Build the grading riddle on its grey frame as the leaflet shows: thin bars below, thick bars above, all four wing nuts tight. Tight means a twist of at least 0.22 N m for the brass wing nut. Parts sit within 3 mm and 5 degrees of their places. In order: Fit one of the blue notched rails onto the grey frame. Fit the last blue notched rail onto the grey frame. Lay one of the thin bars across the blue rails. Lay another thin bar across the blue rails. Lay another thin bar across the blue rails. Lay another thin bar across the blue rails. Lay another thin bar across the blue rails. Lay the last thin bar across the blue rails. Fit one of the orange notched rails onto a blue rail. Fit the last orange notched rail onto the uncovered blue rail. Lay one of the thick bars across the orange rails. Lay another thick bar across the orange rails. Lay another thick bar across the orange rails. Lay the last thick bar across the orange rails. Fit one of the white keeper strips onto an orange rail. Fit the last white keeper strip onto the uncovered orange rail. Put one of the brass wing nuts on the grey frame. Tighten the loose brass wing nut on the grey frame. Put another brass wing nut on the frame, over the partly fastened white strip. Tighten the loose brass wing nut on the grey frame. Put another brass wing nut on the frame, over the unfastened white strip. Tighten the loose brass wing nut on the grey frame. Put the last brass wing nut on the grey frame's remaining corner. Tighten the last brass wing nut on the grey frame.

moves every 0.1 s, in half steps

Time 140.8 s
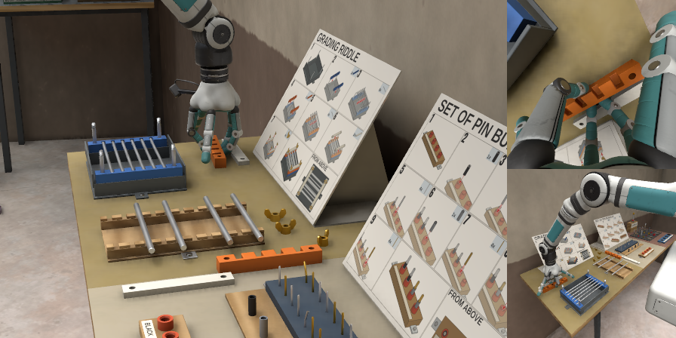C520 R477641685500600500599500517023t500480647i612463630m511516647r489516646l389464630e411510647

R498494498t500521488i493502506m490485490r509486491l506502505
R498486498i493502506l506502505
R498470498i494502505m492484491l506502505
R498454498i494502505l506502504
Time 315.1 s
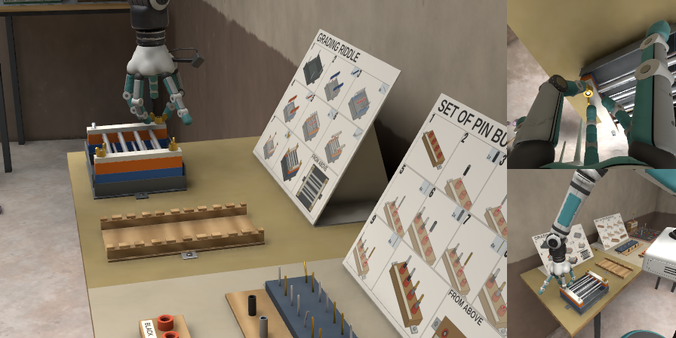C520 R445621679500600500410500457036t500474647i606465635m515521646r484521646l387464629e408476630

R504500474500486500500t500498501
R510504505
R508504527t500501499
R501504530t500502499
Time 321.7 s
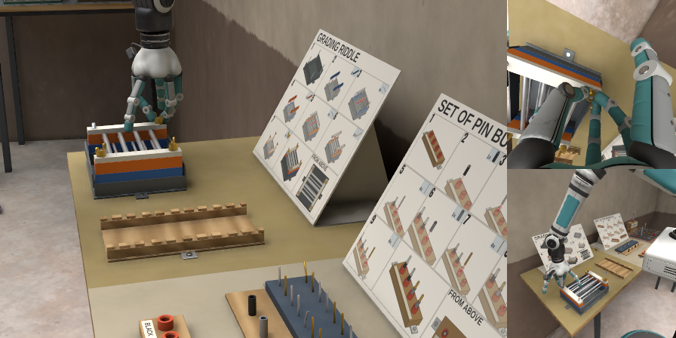C520 R447622681499600500596501472010t500487646i589471645m512506645r501513644l411471645e409478631

Rt500500499r498500500
Rt500500499m499501499
Rt500500499i502499499m499502499r496500500l498499499
Rt500496500i503499499m501506500r493503501l497499499
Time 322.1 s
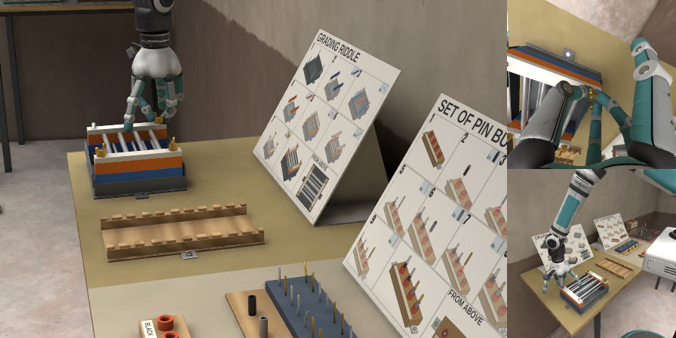C520 R447622681500600500596500471014t500485646i590471645m513507644r501515644l410471644e409478631

Rt500493500i513496493m502508501r487505502l487496493
Rt500492501i516495490m501508502r486506503l484495490
Rt500493501i514495490m500506502r485505503l486495490
R496492496t500499500i510497492m499504501l489496491
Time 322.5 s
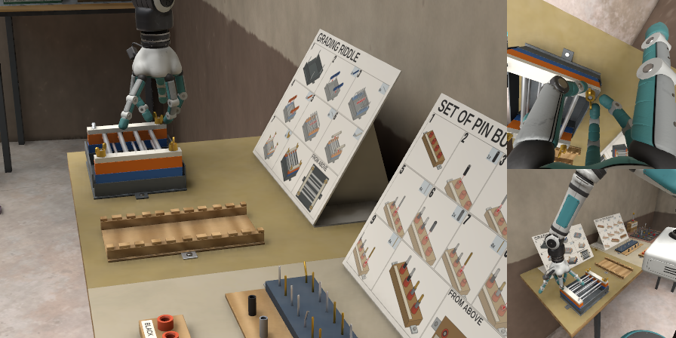C520 R447622681500600500596500471031t500476647i606465635m514516646r489522646l394466635e409478631

R497478494i506498495r489501502l493497494
R503462486500494498500t500502500i505499496r495497500l495498496
R515456469500484498500i503499497r502496500
R529464442502470498500r505497499
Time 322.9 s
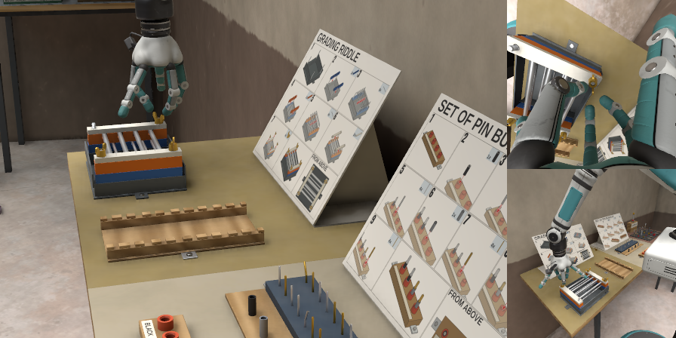C520 R449615677501600500598499479030t500478647i611464631m513517646r483519647l388463629e408473628

R544480418504458498500i502499498l499500500
R551494400506450499500i503499497r503499500
R553498396506446499500
R553498398506444499500i502499498
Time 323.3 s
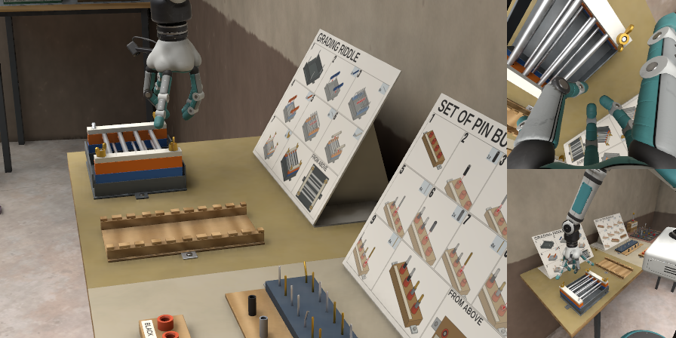C520 R460613656501600505599498516028t500478647i612464630m513518646r487518647l388464630e414468616

R553498398504444498500l499500499
R553498398504446500500
R555496399506446501500
R553498398506446501500l498499498
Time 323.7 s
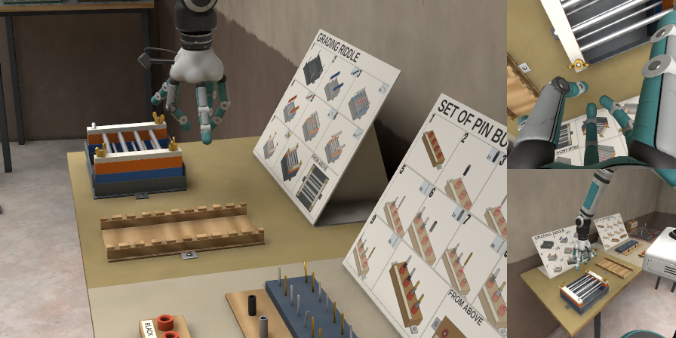C520 R472613635497599510585497553028t500478647i613463629m513518646r487518647l389464631e421467604

R554498396506444501500
R553498398504444502500
R555498399504446502500
R555500399504446502500
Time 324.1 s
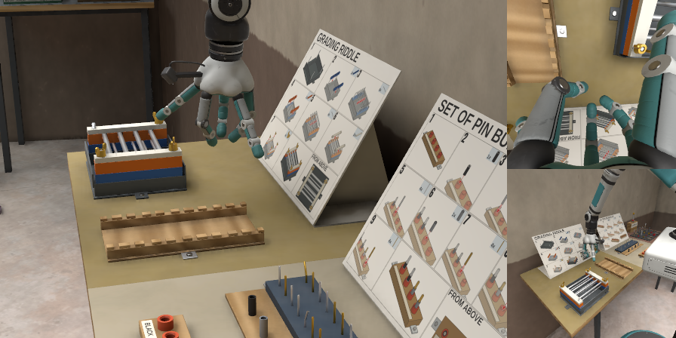C520 R484613614491599512557496582028t500478647i613463629m513518646r487518647l387463629e429469592

R555498399504446502500
R553498398504444504500
R553498400502446504500
R553500400502446504500
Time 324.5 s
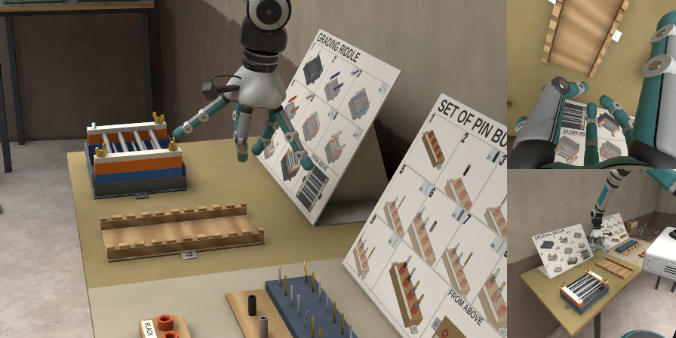C520 R495613593484598509521494598028t500478647i613463629m513518646r487518647l387463629e436475581

R553500400502446504500
R548514410502450504500
R539540429500460504500
R522560456500476502500
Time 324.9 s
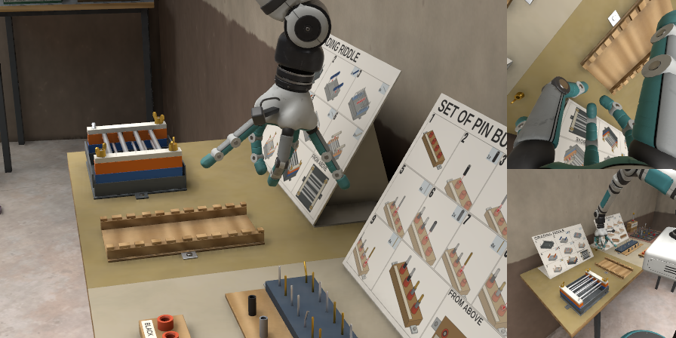C520 R505619575478597504488493599028t500478647i613463629m513518646r487518647l387463629e443486573

R508564481498490500500
R500552496
R498534502
R498516502
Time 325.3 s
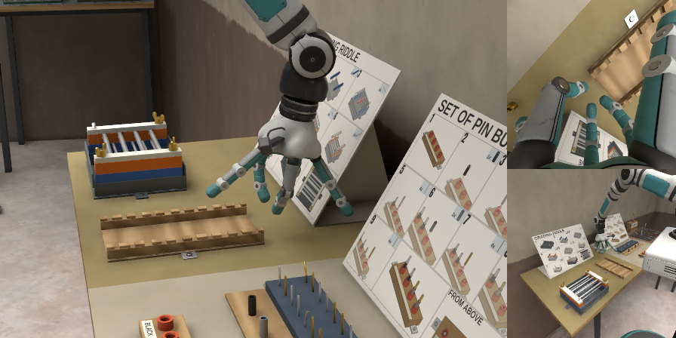C520 R505629574478597503486493599028t500478647i613463629m513518646r487518647l387463629e447495572

R498506500
hold
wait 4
R498498502
hold
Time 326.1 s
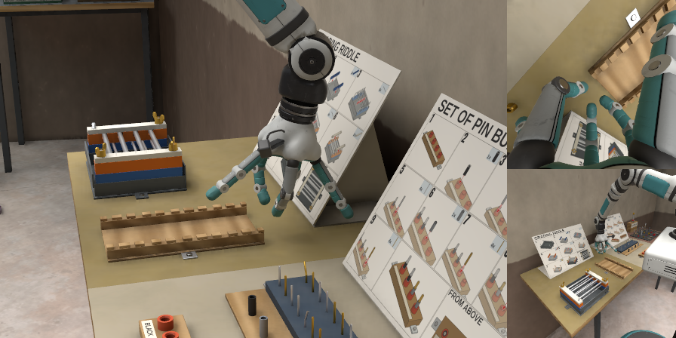C520 R505630574478598503486494599028t500478647i613463629m513518646r487518647l387463629e447496572

hold
hold
R509502493502502500500t500504500m498498500r502497500
R526506484502504500500t500505500m497497500r503495500
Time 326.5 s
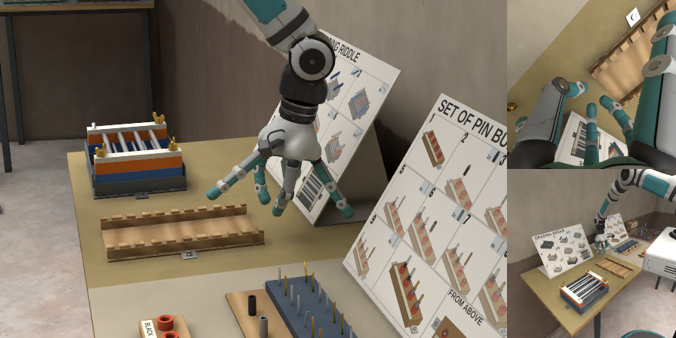C520 R506630574478597504487493599027t500479647i613463629m513517646r487517647l387463629e448496572

R545514474500508500500t500505500m497496500r503495500
R557520469500510500500t500505500m497496500r503496500
R551530470500510500500t500503498i499500501m498498499r502497498l501500500
R536534479500508500500t500513493i497501503m493491494r508490493l503501502
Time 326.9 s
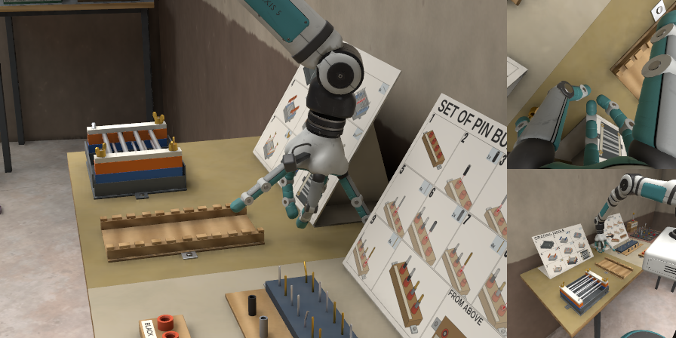C520 R516633569478597505492493599016t500484647i613463629m510514647r491513647l387463629e451509568

R517530489t500501500i500501500m500499500r501499500l500500499
R504520496t500505498i499501501m497495498r504495498l499500499
R496510500500496498500t500510494i497501503m493492494r507492494l500501500
R490502501500490498500t500496503i503499497m501502502r498503502l494498494
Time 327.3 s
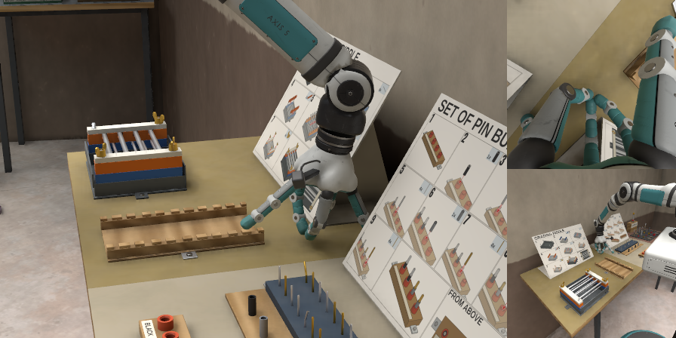C520 R519639567478597506494493600000t500494642i609465632m507507644r494506644l392465634e452516567

R484498503500486498500t500492505r497506503l495499495
R480498502500482500500i504499496
R480498504500480500500t500497501i503499497l497499497
R481498506500482500500l496499496
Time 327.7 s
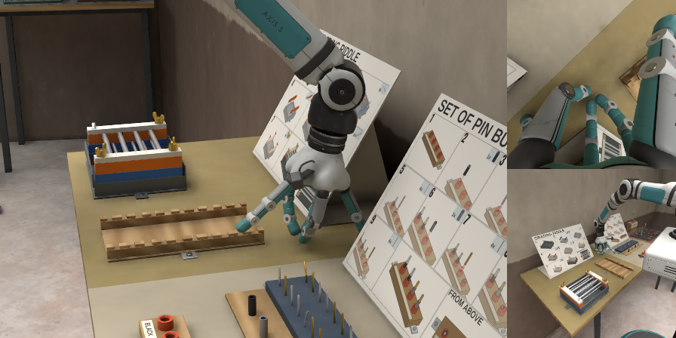C520 R516639567478597503481493598012t500486647i611464631m509511647r492511646l391465633e452512568

R483498511500488500500l498499498
R485498511
R491496507l499500500
Rl497499497
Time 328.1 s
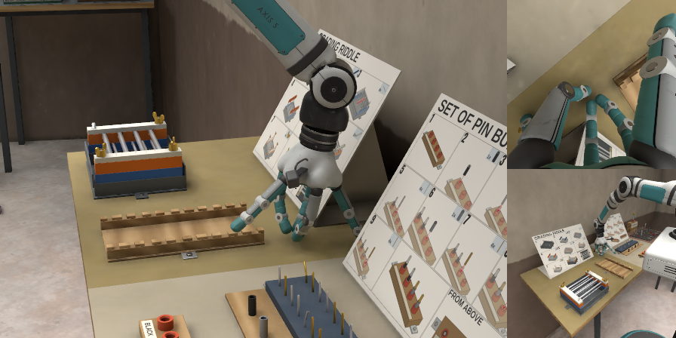C520 R513639569478597502476493597013t500486646i612464630m509512647r491512647l391464633e451510570

R498498500l496499496
hold
Rt500498500m501502500r499502500
R503492494t500495500m503504500r497504500
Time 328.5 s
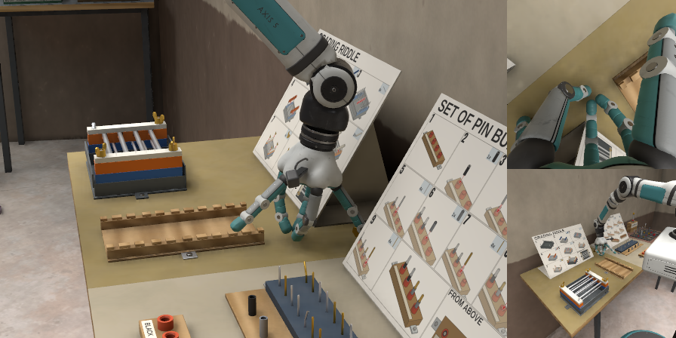C520 R513639569478597502476493597013t500485646i612464630m509512647r491512646l388463630e451510570

R505482490t500493500m504506500r496506500
R505462492
R506442499
R524428502499504494500
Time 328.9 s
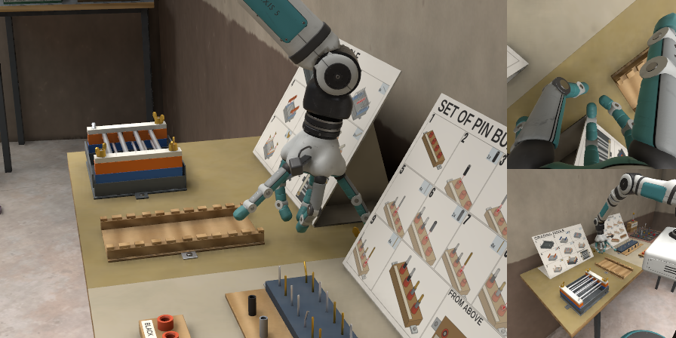C520 R515632568478598502476493597027t500479646i612464630m513517647r488517646l388463629e450506569

R546428504499508488500
R574452507498512482500
R591480510496514478500
R589506510496514478500
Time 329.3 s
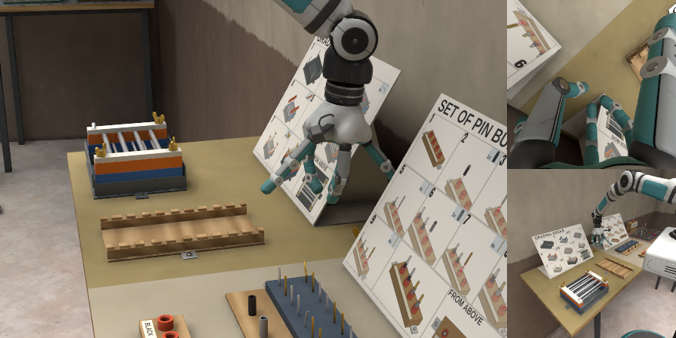C520 R530622569490599501484497599027t500478646i612464630m513518647r487518647l388463629e450505570

R576520509498512478500
R544536504499508486500
R514544501
R498538500
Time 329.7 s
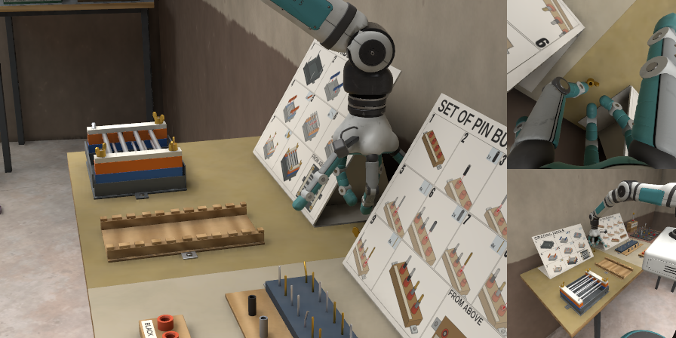C520 R541628570499600500489500599027t500478646i612464630m513518647r487518647l388463629e452516571

R498524502
R498510502
hold
hold
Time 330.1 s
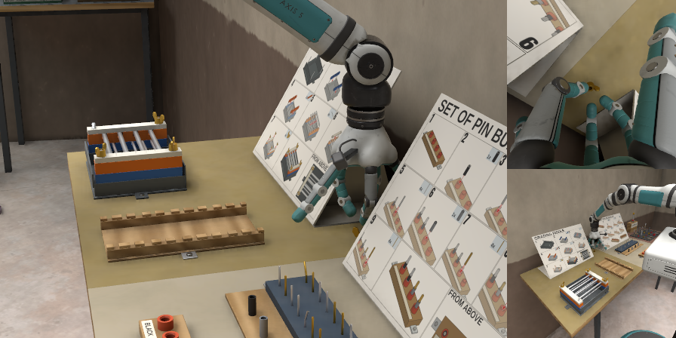C520 R541633571500600500489500599027t500478646i612464630m513518647r487518647l388463629e452519571

hold
Rt500498500m501501500r499501500
Rt500496500m502503500r497503500
Rt500496500
hold
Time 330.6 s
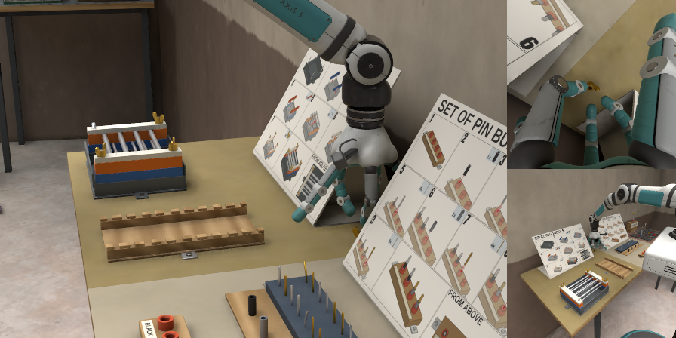C520 R541633571500600500489500599033t500475646i612464630m514520647r485520646l388463629e452518571

hold
hold
R498500500
R502506502500506500500
R504512502500512500500
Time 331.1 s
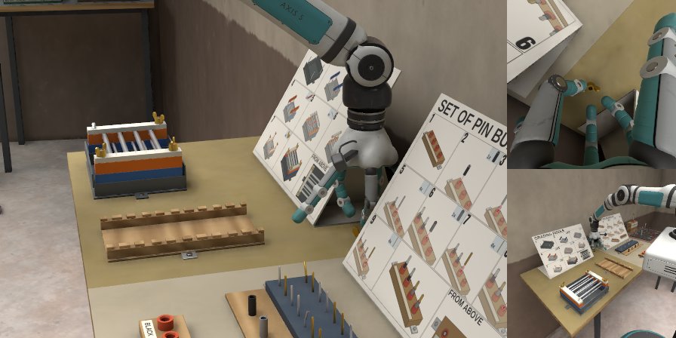C520 R541634571500600500492500600035t500474646i612464630m515521647r484521647l388463629e453520571

R504518502498510500500
R502522502
R500524502500502498500
R498524500
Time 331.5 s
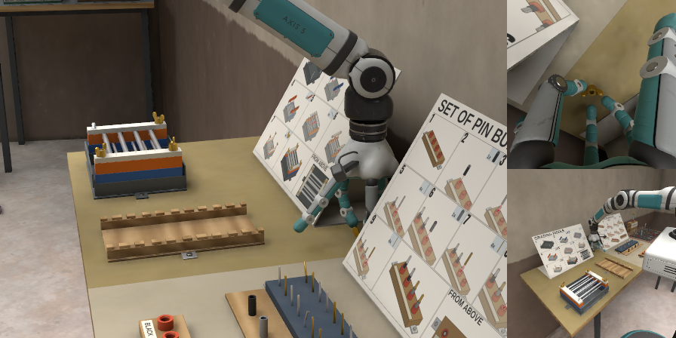C520 R542639571500600500496500600035t500474646i612464630m515521647r484521647l388463629e453526572

R496520498
R498518500500500500500
R498508500
hold
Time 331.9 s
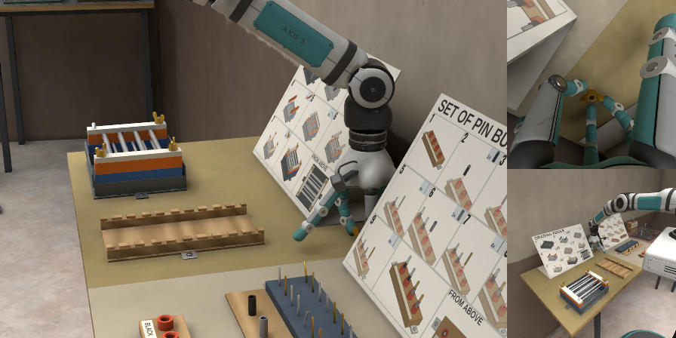C520 R542642571500600500496500600035t500474646i612464630m515520647r484521646l388463629e453530572

hold
Rm501501500
Rt500502500i501499499m499499500r501499500
Rt500505500m497496500r503496500
hold
Rt500505500m497496500r503496500
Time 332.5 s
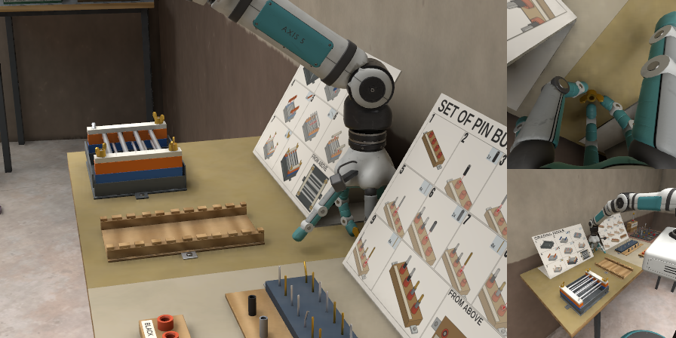C520 R542642571500600500496500600030t500477647i612463630m513519647r486519647l388463629e453529572

Rt500505500m497496500r503496500
Rt500505500m497496500r503496500
Rt500505500m497496500r503496500
Rt500505500m497496500r503496500
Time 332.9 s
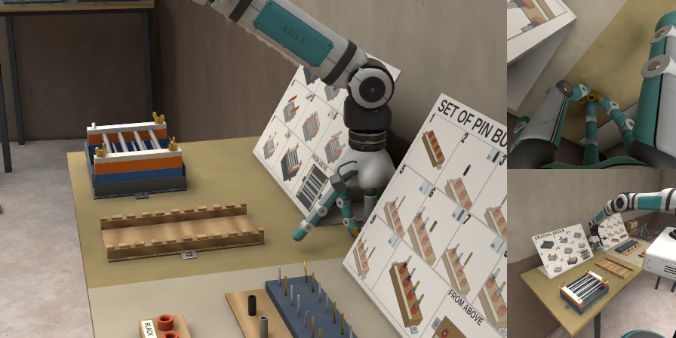C520 R542642571500600500496500600017t500484647i613463629m510514647r490514647l388463629e453529572

Rt500505500m497496500r503496500
R498500500t500500499m500499500r504496500
Rt500499499r504496499
Rt500505498m497496498r502498498
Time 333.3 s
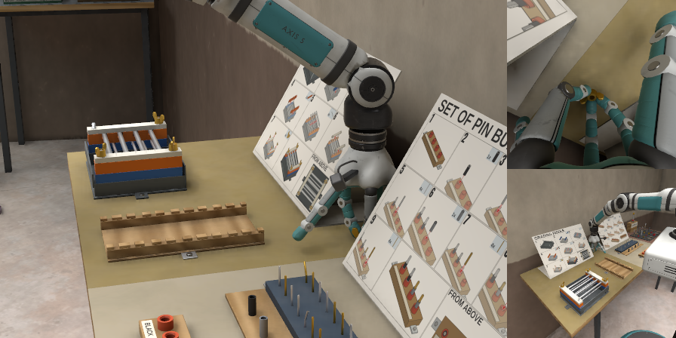C520 R542642571500600500496500600013t500485647i613463629m509512647r493510647l388463629e453529572

Rt500510496i498501502m495494496r502496497l504501503
Rt500514493i495502505m493491494r504494495l506502505
Ri493503506r505492495l506502505
Ri493502506l506502505
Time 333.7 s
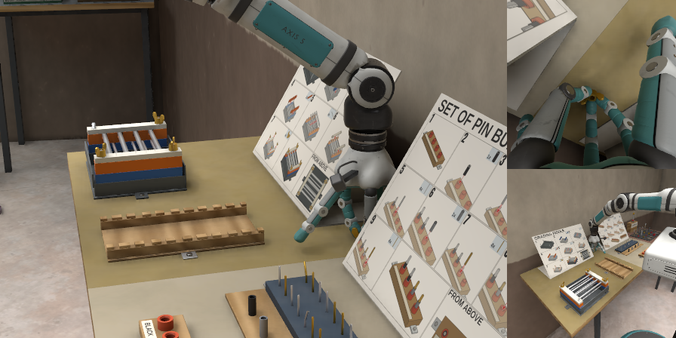C520 R542642571500600500496500600010t500487647i608465633m508512647r493510646l392465633e453530572

R498498500i494502505l506502505
R498490500i494502505l506502504
R498480500l506502504
R498462500l506502504
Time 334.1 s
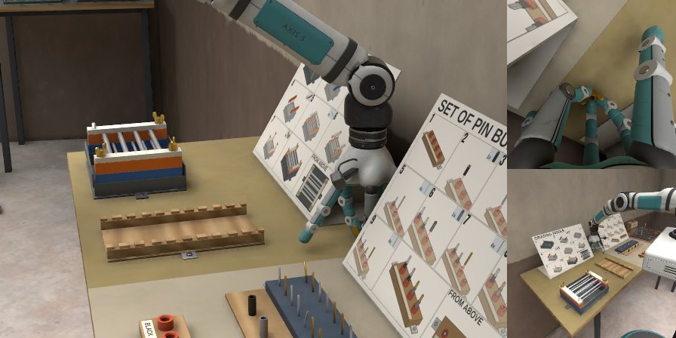C520 R542641571500600500496500600010t500487647i601467639m508512647r492510646l400467639e453528572

R496446500m494490495l507502504
R498422500l507502504
R496404502m494490494l507502504
R483394507
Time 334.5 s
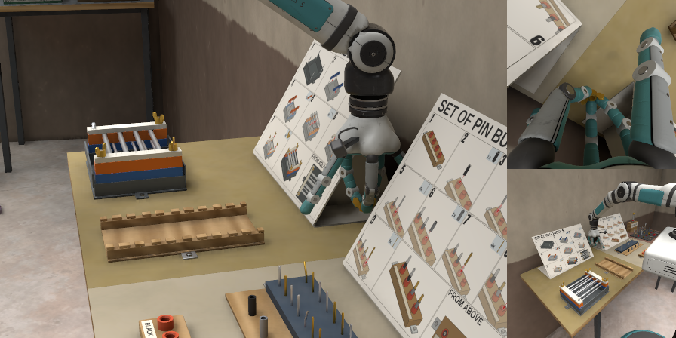C520 R542626571501600500496500600010t500487647i600467640m508512647r492510646l408470643e452514572

R465402515500498502500
R437434530500496502500
R411472546500494500500
R397492553500494500500
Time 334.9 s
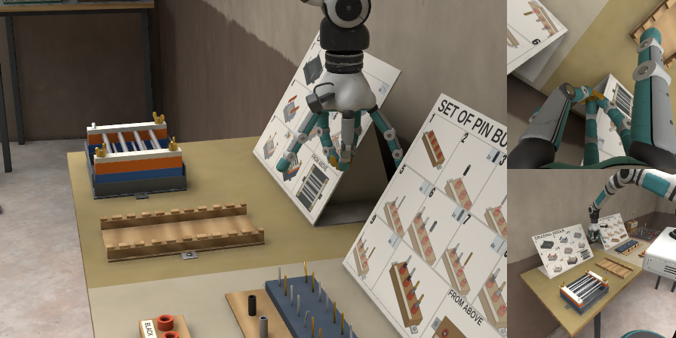C520 R530612577501600500493500600010t500487647i600467640m508512647r492510646l410470645e445491575

R395496553500494502500
R397498551500494502500
R397500551500494502500
R397498551502494502500
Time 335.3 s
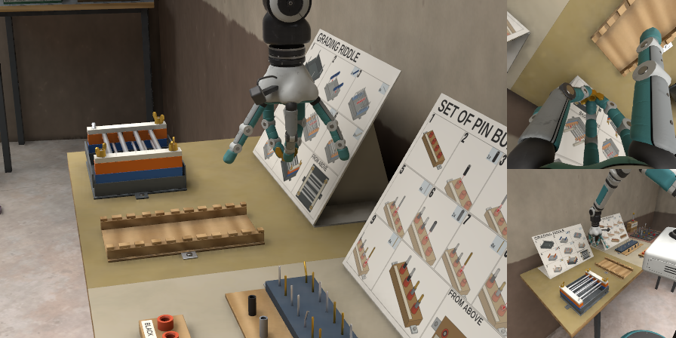C520 R508612589501600499489501599010t500487647i600467640m508512647r492510646l410470645e437476581

R397498551502494502500
R397498551500494500500
R399498553500494500500
R400498557500494502500
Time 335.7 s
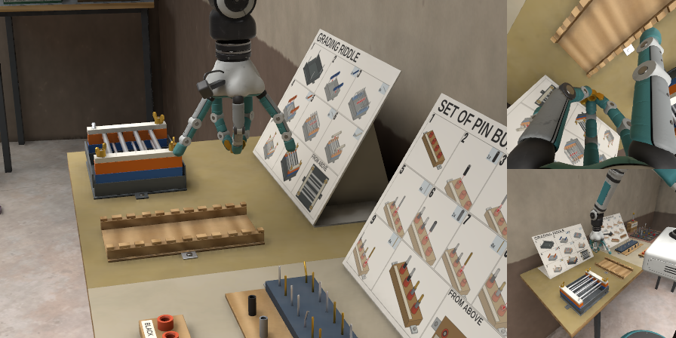C520 R487612600501600500485501599010t500487647i600467640m508512647r492510646l410470645e428466587

R402498559500492502500
R404498562502492502500
R406498564502494500500
R410500568500494500500
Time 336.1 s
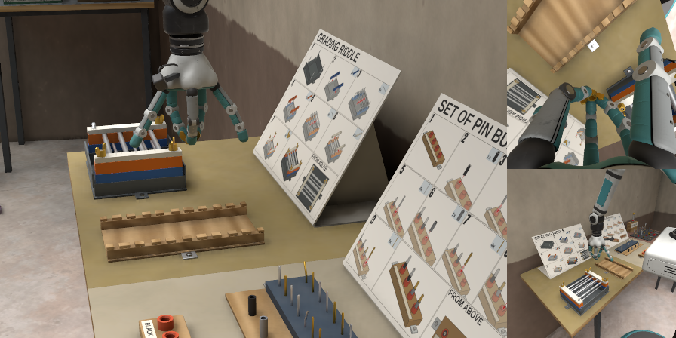C520 R466612614500600500480500598010t500487647i600467640m508512647r492510646l410470645e419460595

R413498573500492500500
R415498575502492502500t500511494m495489494r506493495l501501500
R419498577502492502500
R421500579502492502500
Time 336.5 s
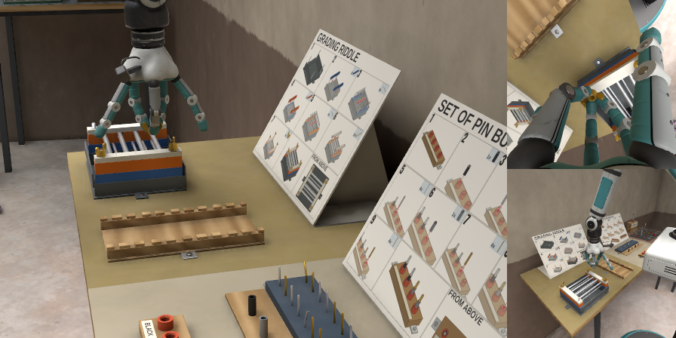C520 R448612630500600499474501597010t500487647i600467640m508511647r493510646l411471645e410458604

R424498584502492500500
R426498586502494500500
R428498586502494502500
R430498588502492502500
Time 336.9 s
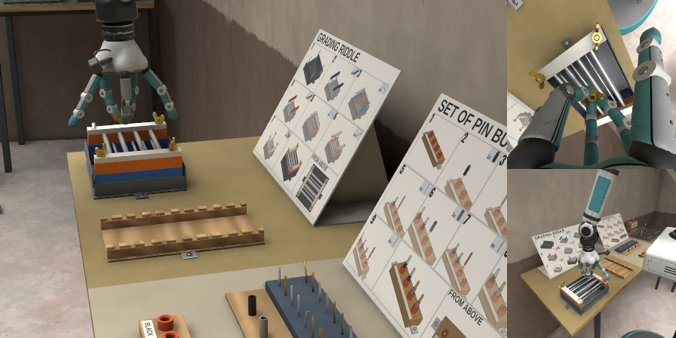C520 R432612649501600500469501595010t500487647i600467640m509511647r493510646l411471645e402458614

R430498588500492502500
R432498584500492500500
R439502577502494500500
R453514558502496502500
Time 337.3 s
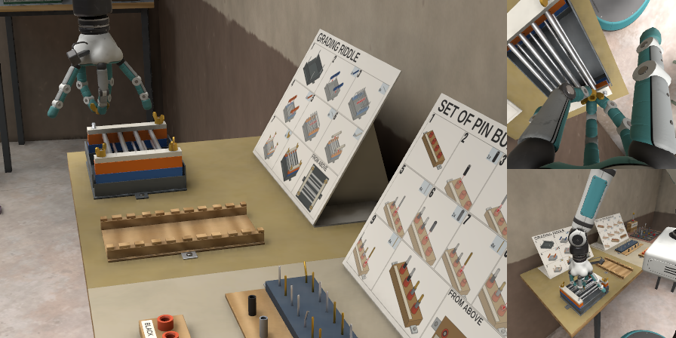C520 R418612667501600499464501593010t500487647i600467640m509511647r493510646l411471645e393460624

R469524537502496502500
R484526519
R493520505
R498510498
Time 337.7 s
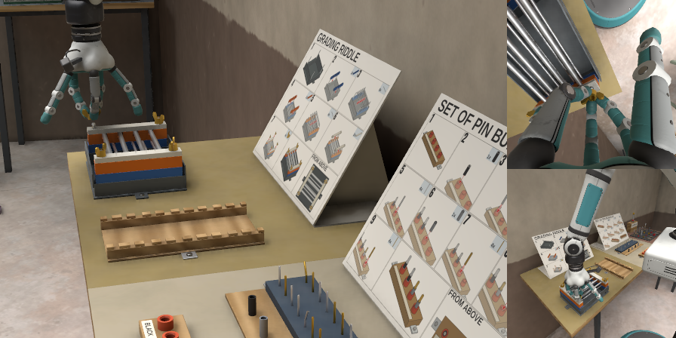C520 R414617673500600499463501593010t500487647i600467640m509511647r493510646l411471645e392465629

hold
hold
Rt501511494m493490493r504493495
hold
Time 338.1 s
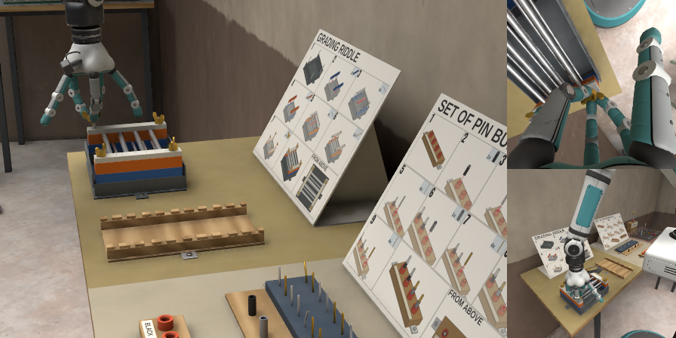C520 R414618672500600500462500593010t500487647i600467640m509511647r493510646l411471645e393465629

hold
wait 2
R500498496
hold
hold
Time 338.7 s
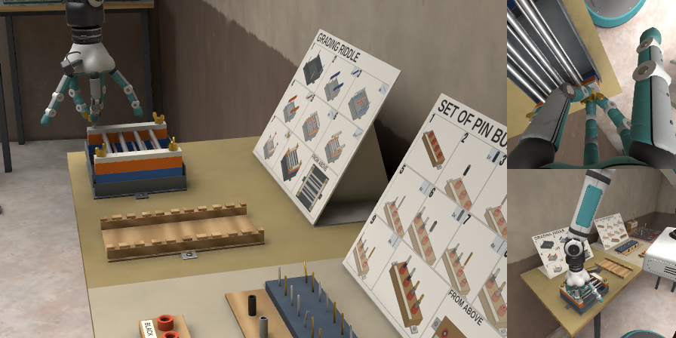C520 R414618672500600500462500593010t500487647i600467640m508511647r492509646l411471645e393465629

hold
R500504500
R500510502
R500512500
R498510498
